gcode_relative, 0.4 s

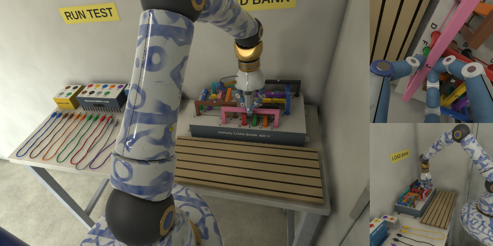R 526 -140 115, -4 -4 -100, 100 -4 -4, 4, tips 0 -16 145, 6 5 142, -3 5 145. Base. Camera -96 -185 645, 68 31 -67, 27 -95 -17

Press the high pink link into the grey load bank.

G91 G1 X0.4 Y0.0 Z-10.3 A0.0 B0.0 C0.0 S46.6
M100 (index) 0.3 0.5 1.4
M100 (middle) 1.0 0.1 -2.2
